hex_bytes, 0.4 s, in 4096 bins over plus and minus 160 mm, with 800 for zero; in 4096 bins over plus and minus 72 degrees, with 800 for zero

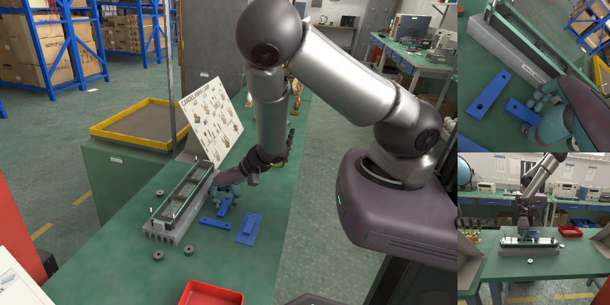R 9 540 639, -2 100 1, -97 -2 25, 26, tips 15 25 125, 24 66 126, 6 67 125, -10 40 66, -21 39 60. Base. Camera 1376, 2 49 87, 100 -4 0

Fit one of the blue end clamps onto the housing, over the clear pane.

800800800800800800F297FF8347F78027CE7F680079F801800800800800800800800800800
